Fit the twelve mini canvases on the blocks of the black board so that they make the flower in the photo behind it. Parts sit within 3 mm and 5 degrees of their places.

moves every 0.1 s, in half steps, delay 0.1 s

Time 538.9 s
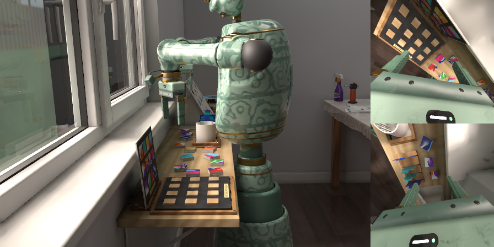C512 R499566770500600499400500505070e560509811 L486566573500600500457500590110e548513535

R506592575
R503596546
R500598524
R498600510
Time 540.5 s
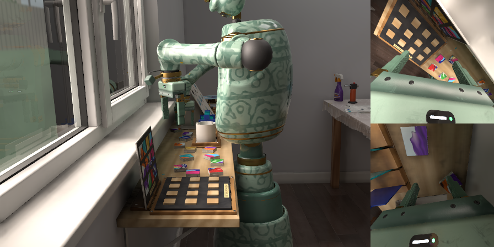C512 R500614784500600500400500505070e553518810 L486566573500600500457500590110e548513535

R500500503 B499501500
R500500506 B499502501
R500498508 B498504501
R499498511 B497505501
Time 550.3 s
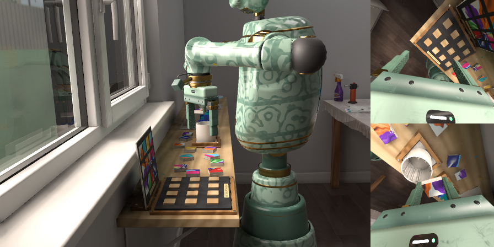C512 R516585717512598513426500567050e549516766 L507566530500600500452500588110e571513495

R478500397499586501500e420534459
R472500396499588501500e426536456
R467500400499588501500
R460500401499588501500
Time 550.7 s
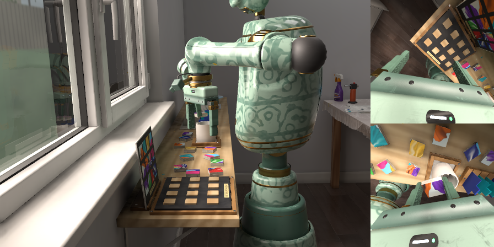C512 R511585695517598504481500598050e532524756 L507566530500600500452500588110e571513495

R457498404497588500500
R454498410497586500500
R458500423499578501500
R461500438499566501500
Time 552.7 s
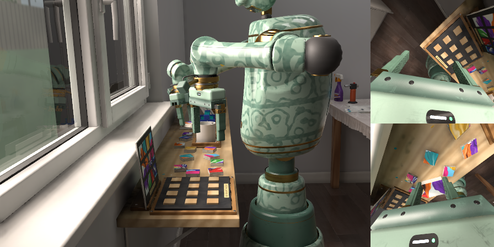C512 R501585649513598488568500573050e524536721 L511566511500600500452500588110e575513476

B486540501
B486542500
B485544500
B484544500
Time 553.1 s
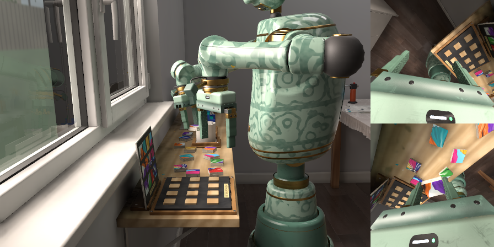C512 R505585630513598488568500573050e528536702 L516566492500600500452500588110e580513457

B484544500
B485544500
B484545501
B484545501
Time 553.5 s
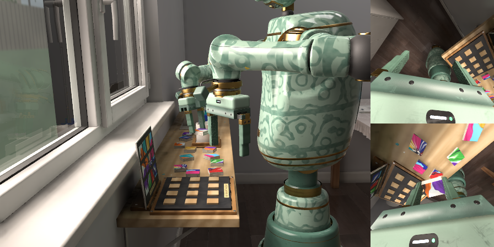C512 R510586610513598488568500573050e533536682 L521566472500600500452500588110e584513437

B485543500
B486542500
B487538500
B488535500
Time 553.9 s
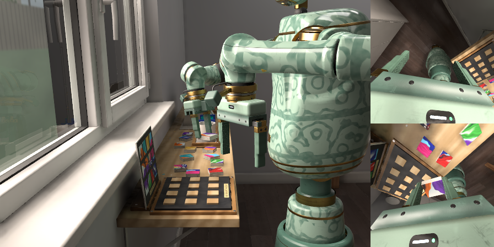C512 R514585591513598488568500573050e537536663 L525566453500600500452500588110e589513419

B489532500
B490530500
B491526500
B492521500
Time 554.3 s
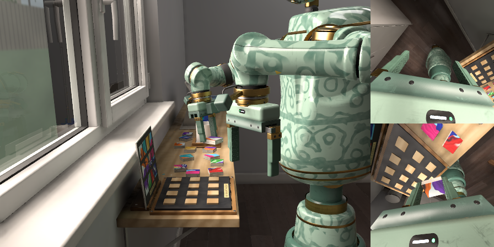C512 R517585578513598488568500573050e540536650 L528566440500600500452500588110e592513406

B494517501
B496512501
B497508500
hold
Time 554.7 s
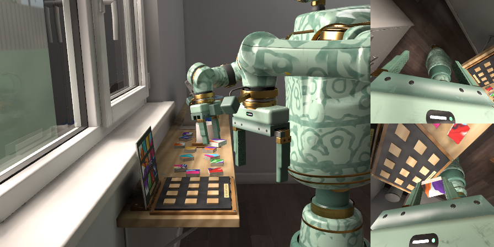C512 R518585572513598488568500573050e541536644 L530566434500600500452500587110e593513400

hold
hold
hold
hold
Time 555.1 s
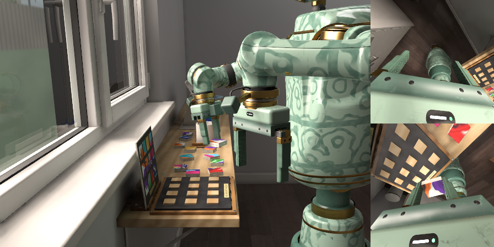C512 R518585572513598488568500573050e541536644 L530566434500600500452500587110e593513400

hold
hold
hold
R495500488500508500500
R487498474500520500500
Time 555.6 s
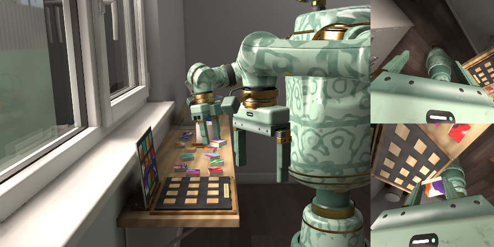C512 R518586571512598487570500572050e541537643 L530566434500600500452500587110e593513400

R474498450500536500500
R463502428500552500500
R450516405500566500500
R441534392500574500500e467538400
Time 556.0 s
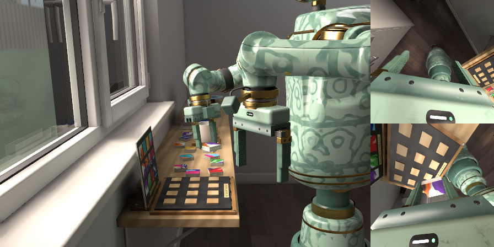C512 R510587557508598485591499542050e535542630 L530566434500600500452500587110e593513400

R442562393499572501500e474528402
R451586407499566501500e484522413
R464594433500550503500e494524430
R476592455500534503500e504528448
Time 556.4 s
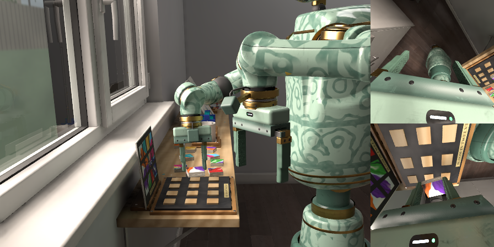C512 R500603537500599484600499497050e531547611 L530566434500600500452500587110e593513400

R487570477499518501500e510526469
R496544493
R501522501
hold
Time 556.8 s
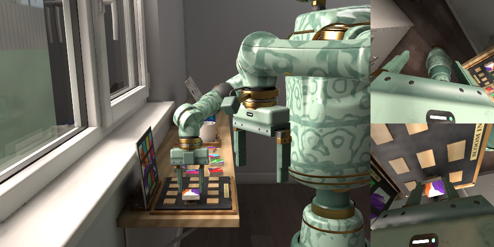C512 R498614534498599483599500489050e533551606 L530566434500600500452500587110e593513400

hold
R500500500
R500500500500502500500
R500504503500506500500
R501508504500510500500
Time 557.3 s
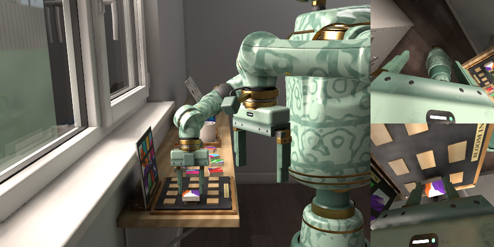C512 R498615534498599483599500488050e533552606 L530566434500600500452500587110e593513399

R501510504
R501510501
R500510500
R500510500
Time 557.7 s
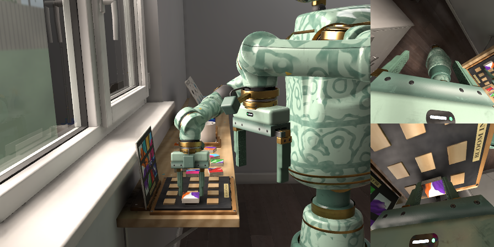C512 R498617535498599483599500484050e534553606 L530566434500600500452500587110e593513399

R500508500
R500506500
hold
R500504500
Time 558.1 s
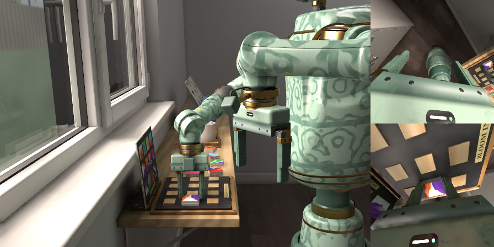C512 R498618535498599483599500484050e534553606 L530566434500600500452500587110e593513399

hold
hold
R501504501500500500510
R501502501500500500506
R500498500
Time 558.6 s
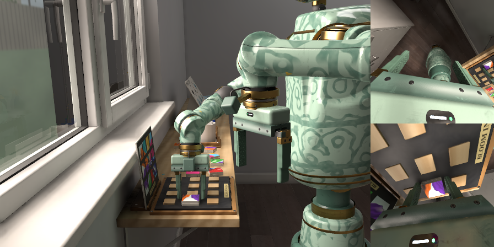C512 R498619535498599483599500484057e534554606 L530566434500600500452500587110e593513399

R500492500
R501484499
R501472501
R501454504
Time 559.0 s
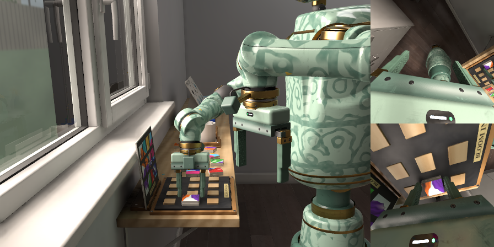C512 R498615535498599483599500484056e533552607 L530566434500600500452500587110e593513399

R502446511
R507462529
R510482553500500500514
R515494580
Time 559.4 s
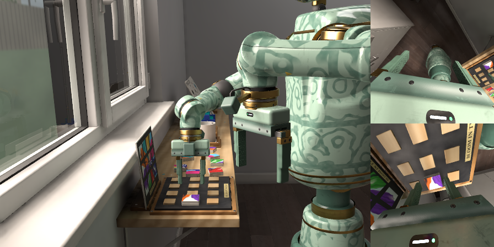C512 R499607541497599483599500484061e533549615 L530566434500600500452500587110e593513399

R520498603500500500500
R522500617
R524502623
R524502629
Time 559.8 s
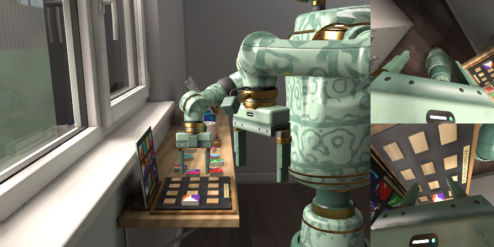C512 R504607565497598483599500484070e542547636 L530566434500600500452500587110e593513400

R524500629
R524500626
R525502630503496500500
R525502628503488500500
